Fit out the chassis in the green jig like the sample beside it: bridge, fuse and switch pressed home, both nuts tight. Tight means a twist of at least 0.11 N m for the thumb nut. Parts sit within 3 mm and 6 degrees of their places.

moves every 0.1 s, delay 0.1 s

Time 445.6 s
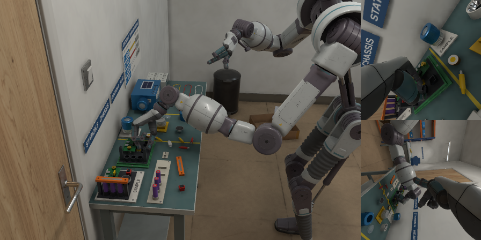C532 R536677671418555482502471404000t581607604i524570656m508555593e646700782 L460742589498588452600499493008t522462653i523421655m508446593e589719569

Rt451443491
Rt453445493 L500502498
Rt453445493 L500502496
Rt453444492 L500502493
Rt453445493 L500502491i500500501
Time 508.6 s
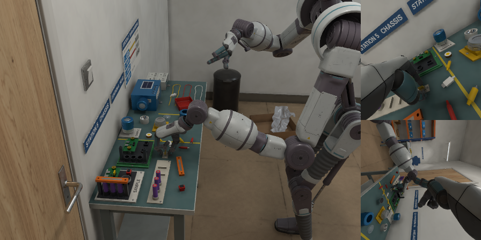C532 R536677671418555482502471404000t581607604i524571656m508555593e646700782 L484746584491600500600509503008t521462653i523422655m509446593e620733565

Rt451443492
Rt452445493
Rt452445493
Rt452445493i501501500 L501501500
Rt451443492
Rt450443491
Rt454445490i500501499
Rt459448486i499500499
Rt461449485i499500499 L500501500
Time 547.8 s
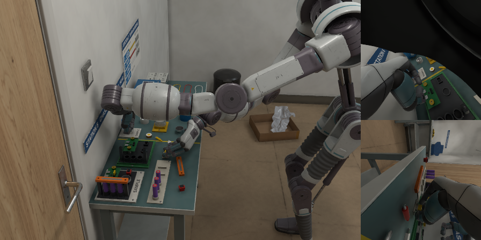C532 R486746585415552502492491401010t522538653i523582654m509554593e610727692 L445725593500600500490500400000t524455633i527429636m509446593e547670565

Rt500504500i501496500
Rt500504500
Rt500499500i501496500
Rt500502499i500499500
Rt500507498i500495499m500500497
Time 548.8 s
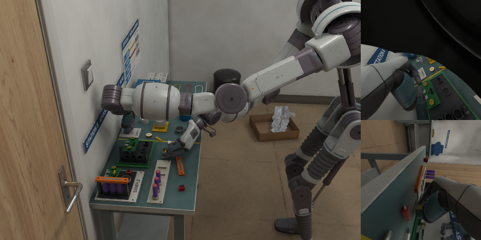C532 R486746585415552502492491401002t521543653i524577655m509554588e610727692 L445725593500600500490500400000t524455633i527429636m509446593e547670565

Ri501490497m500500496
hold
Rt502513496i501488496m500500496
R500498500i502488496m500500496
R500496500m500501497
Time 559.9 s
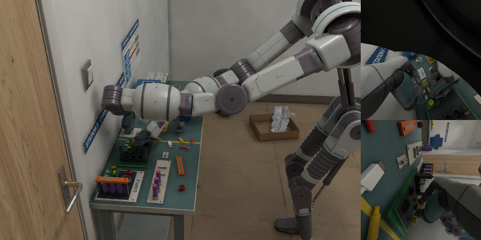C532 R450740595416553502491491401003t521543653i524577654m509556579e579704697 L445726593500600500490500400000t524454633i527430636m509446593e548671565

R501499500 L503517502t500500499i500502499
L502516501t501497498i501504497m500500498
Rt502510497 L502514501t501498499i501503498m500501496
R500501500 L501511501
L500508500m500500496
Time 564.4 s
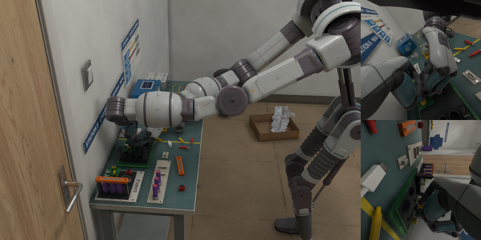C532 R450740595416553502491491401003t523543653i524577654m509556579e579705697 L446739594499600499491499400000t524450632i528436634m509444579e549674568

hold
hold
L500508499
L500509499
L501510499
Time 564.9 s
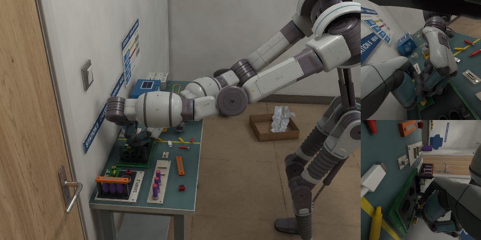C532 R450740595416553502491491401003t522543653i524577654m509556579e579705697 L447739594499600499491499400000t524450632i528436634m509444579e549674568

L501511499
R500500499 L501511499
L501511499
L501511499
hold
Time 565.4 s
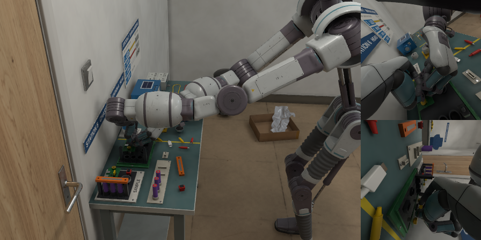C532 R451740595415553502491491401004t523542653i524577654m509556579e579705697 L446740595499600499490499400000t524450632i528436633m509444579e549673568

hold
L501511499
L501512499
R499500500 L501513499
L501514499
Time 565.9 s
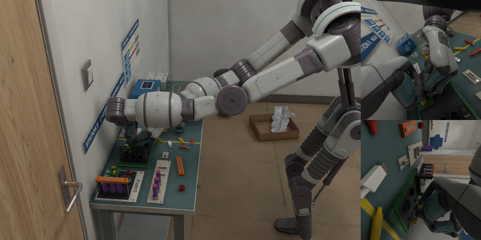C532 R451740595416553502491491401004t523542653i524576654m509556579e579705697 L446740595499600499490499400000t524450632i528436633m509444579e549673568

L501515499
R499501499 L501516499i501505499
hold
hold
L501514499
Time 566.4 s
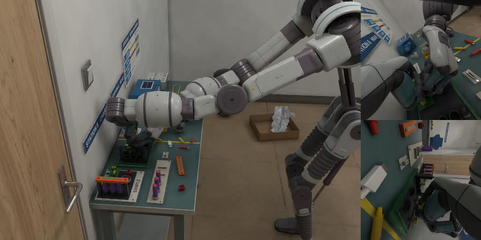C532 R451741595416553502491491401004t523542653i524577654m509556579e580705697 L446741595499600499490499400000t524451631i529436633m509444579e548673569

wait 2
L501515499
Rt499512496
L501516499
L501517499
L501518499
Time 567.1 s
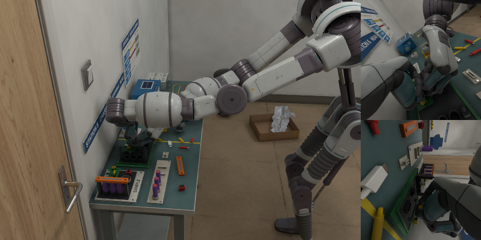C532 R451741595415553502491491401004t523542653i524577654m509556579e580705697 L446741595499600500491500400000t524451631i529436633m509444579e548673569

L501519499
hold
hold
hold
L501516498
L501512498
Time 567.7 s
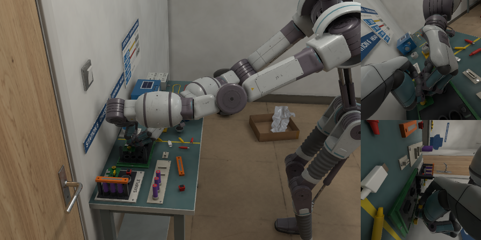C532 R451741595415553502491491401004t523542653i524577654m509556579e580705697 L446741595499600500490500400000t524451631i529436633m509444579e548672569

L501508498
L501503499
L501499499
L500495499
L500491500
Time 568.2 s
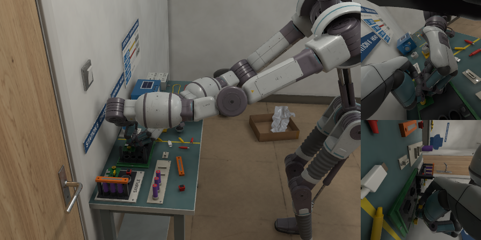C532 R450741595415553502491491401004t523542653i524576654m509556579e580705697 L446740594499600499491499400000t524451632i528436634m509444579e549674568

L499489501500500500500
L499490501
L498491500
L498494500
L498496500
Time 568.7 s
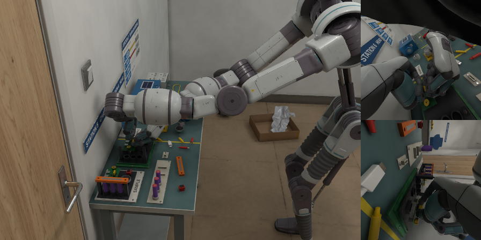C532 R450740595415553502491491401003t521543653i524577654m509556579e579705697 L446734594499600499491499400000t524451633i528436635m509444579e549673567

Lt501498499i500502499m500499498
Lt501499500i499500500m500500501
Lt501500500i500499500m500501504
Lm500502505
Lt500499499m500501504
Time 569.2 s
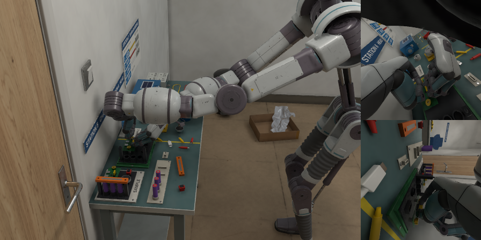C532 R450740595415553502491491401003t521543653i524577654m509556579e580705697 L445733595499600499491499400000t524451633i528434635m509444581e548672567

Rt501509497i500493498 Li500501499m500501503
R500502500t501507498i500494499
Rt500504499i500497499
R500502500t500501500i501500500 Lm500500501
Rt500499500
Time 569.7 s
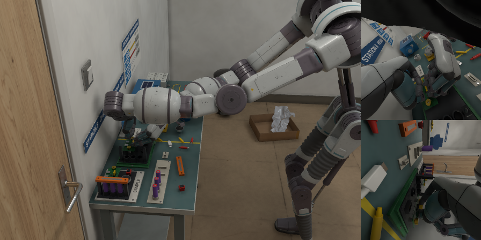C532 R450740595415553502492491401004t521542653i524577654m509556579e580705697 L445733595499600499491499400000t524451633i528434635m509446584e548672567

Ri500501500
Rt500499500
Ri500501500
Rt500498500i500502500
hold
Ri500501500
Rt500497500m500499506 Lt501499500i501502500
Ri499500500m500500507
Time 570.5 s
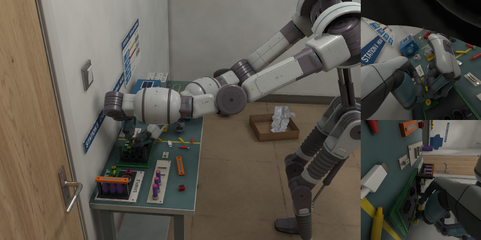C532 R450741595415553502492491401009t521539653i524580654m509556579e580705697 L445733595499600499491499400000t524451633i528434635m509446585e548672567

Rm500500507 Li500502500
Rt501497500m500500503
Rm500500502
Rm500500502 Li500501499
hold
R503498500t500498500m500499502
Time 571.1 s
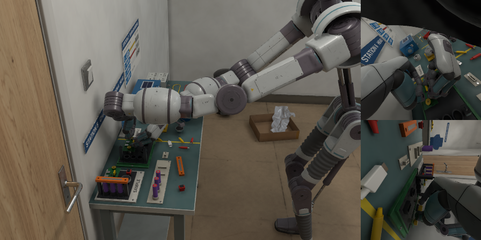C532 R450741595415553502492491401011t521536653i523580654m509555588e580705697 L445734594499600499491499400000t524452633i528435635m509446585e548672567

R506495500
R509493500
R511492499t500501500m500500502
R516488499m500500503
R522483501
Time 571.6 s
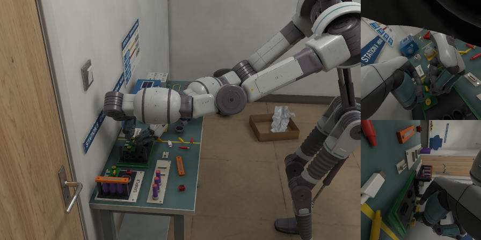C532 R454738595416553502492491401012t521535653i523580654m509554590e582707698 L445734595499600499491499400000t524452633i528435635m509446585e548672567

R531476506
R539473512
R543471518
R543472523
R541473527i500501500
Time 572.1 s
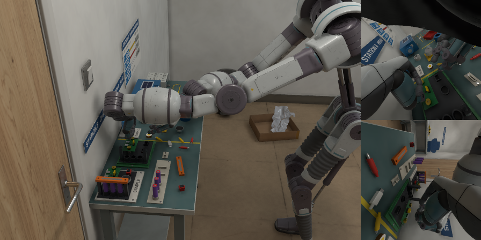C532 R472725600415553502492491401011t521535653i523580654m509554592e590713708 L445733595499600499491499400000t524452633i528435635m509446585e548672567

R540474530500501500500
R538475534
R537475536
R536476538e522501537
R534477539
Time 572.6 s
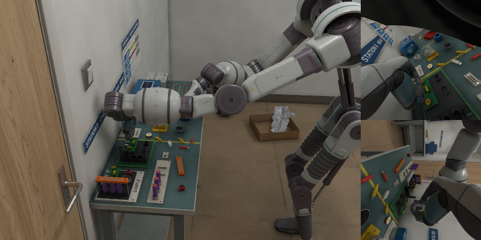C532 R492712617415553502491490401012t521535653i523581654m509554592e601717726 L445734594499600499491499400000t524452633i528435635m509446585e548672567

R532478541
R530477543
R528478545
R527478546
R524478547
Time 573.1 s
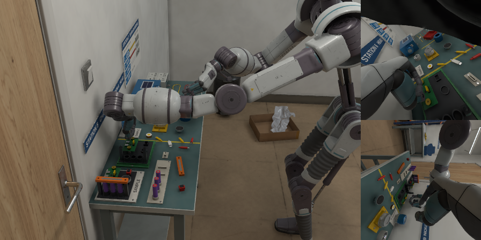C532 R508700638415553502491490401012t521535653i523581654m509554592e612714747 L445734594499600499491499400000t524452633i528435635m509446585e548672567

R523479548
R520479549
R517479550
R514480547e525469544
R511483543e524470539
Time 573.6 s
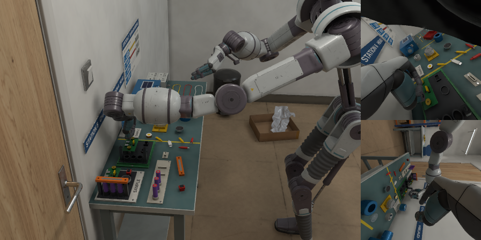C532 R518690662416553503491490401012t521535653i523581654m509554592e623702771 L445734595499600499491499400000t524452633i528435635m509446585e548672567

R507487533e518475530
R503491523e512481521
R501495511e506490510
R500498504500500500500e502496504
hold
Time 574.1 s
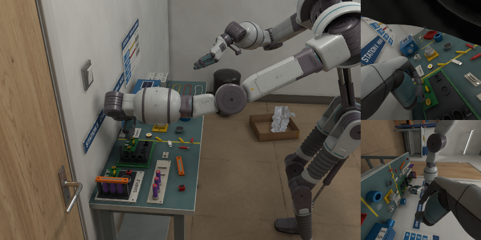C532 R521684675416554502491490401012t521535653i523581654m509554592e631691785 L445733595499600499491499400000t524452633i528435635m509446585e548672567

hold
hold
L502493498500499500500t500500499i500499500m500500501
L505487494500498500500t500507501i499492501m500500503
L512482483500497500500t500514501i498484500m500498504
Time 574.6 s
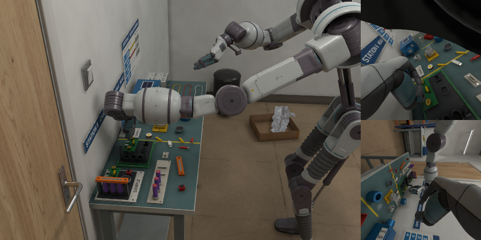C532 R521685675416554502491490401012t521535653i523581654m509554592e632691785 L446732594499600499492499400000t524452633i528434635m509446586e548673567

L520482473501495500500t500514501i498484500m500500507
L527486464501494500500t500510500
R500500499 L531491459501494500500
L533496456501494499500
L534499455501494499500
